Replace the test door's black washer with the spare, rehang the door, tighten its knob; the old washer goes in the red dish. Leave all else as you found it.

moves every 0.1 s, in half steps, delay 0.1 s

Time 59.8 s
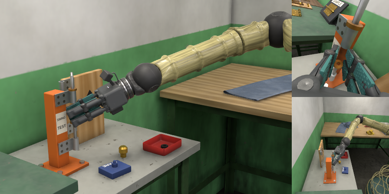C516 R452596549412538470467500594020e610549615

hold
hold
hold
R501502498
R501506498
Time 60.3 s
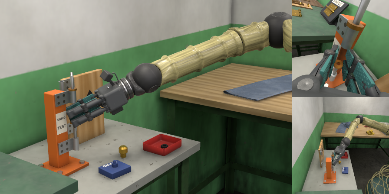C516 R452596548412538469467500594020e610549615

R500510500
R500512500
R500510500
R500510500
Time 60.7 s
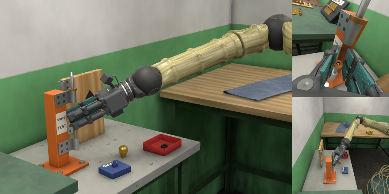C516 R453599548413538469467500594020e610551615

R498508499
hold
hold
R500516500
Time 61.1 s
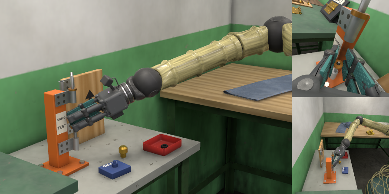C516 R452600548413538469467500594020e610553615

R500532500
R498538499
R500534500
R500520500
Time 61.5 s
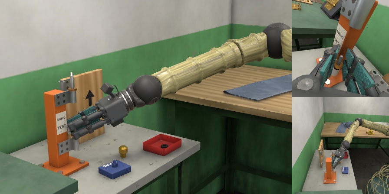C516 R452606548413538469467500594020e609558615

hold
hold
R500500500500500500500
hold
hold
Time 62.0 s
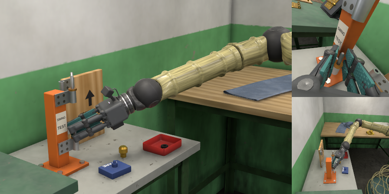C516 R452607549412537469467500594020e610561616

hold
R498500499500500500515
hold
hold
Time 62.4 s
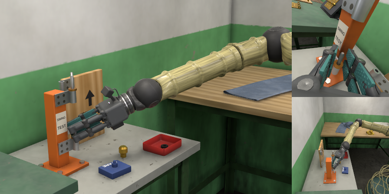C516 R452608549412537469467500594032e610561616

R501500498
hold
hold
R522494507
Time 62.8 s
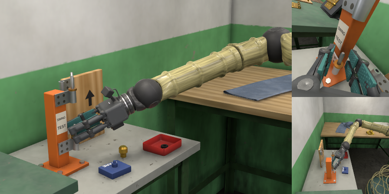C516 R453608548412537469467500594036e610561616

R544488515501500498504
R550472523504498495500e545434507
R542460527506496492506e535396497
R527462521507494490500e515386486
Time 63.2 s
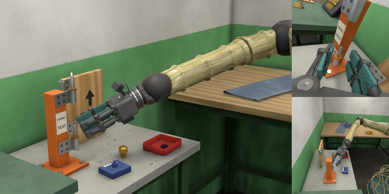C516 R461604553413539469466499594042e617556617

R510470513506496492500e500392480
R498478506503496492500e479392469
R496482502503494492500e469374454
R497478508505496494500e464354435
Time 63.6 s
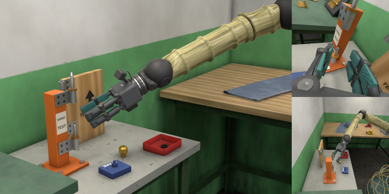C516 R463598555417545468463497593042e618534614

R497478508506498495500e453346419
R498478509506498495500e450350404
R500480510506498492500e454374405
R499478512506500492500
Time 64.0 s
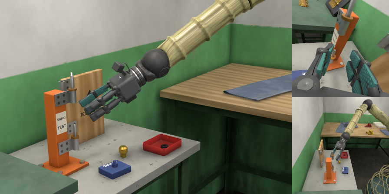C516 R463593558419549468461495592042e609504598

R498472513507498490503e461406410
R495458519510494487503e454394382
R493442522512492484500e455396371
R495432526516490479500e458412373
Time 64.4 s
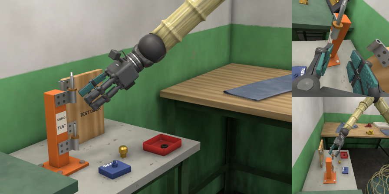C516 R462585562423556468457493590045e602482578

R493422535520488477500e458424370
R493416542521486476503
R492416544522486474500
R488426549521484473500
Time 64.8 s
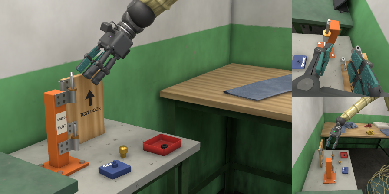C516 R461568570437572471447488584048e593466551

R488444556518482473500
R486470565514480475504
R484496571511476476500
R482524574505474476500
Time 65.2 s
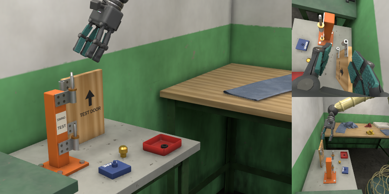C516 R459557582455585473434489574052e581466537

R480550575500474480500
R483560565498478486500
R488552546497484490500
R493534525499490494500
